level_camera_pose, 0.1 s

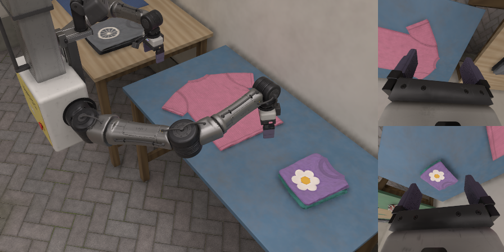R 302 1047 1033, 16 99 0, 0 0 100, 94. L -149 1065 1501, 0 100 0, -57 0 82, 94. Camera 1347, 1 71 70, 100 -1 0
R576762508516599500500500600094 L463766625500600500443500582094

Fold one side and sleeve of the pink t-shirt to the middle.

R575762509516599500499500600054 L463766625500600500443500582054
